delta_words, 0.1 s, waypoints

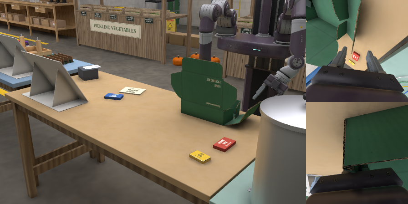R 198 629 1599, -37 83 -42, 76 1 -65, 13. L 488 524 1340, -59 81 -5, 68 46 -57, 60. Base. Camera 662, 0 36 93, 100 0 0

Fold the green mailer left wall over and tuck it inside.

R right 1 down 9 away 1 tipnear 1 tipleft 1 close 9 L right 4 down 75 near 3 tipaway 0 B500500500
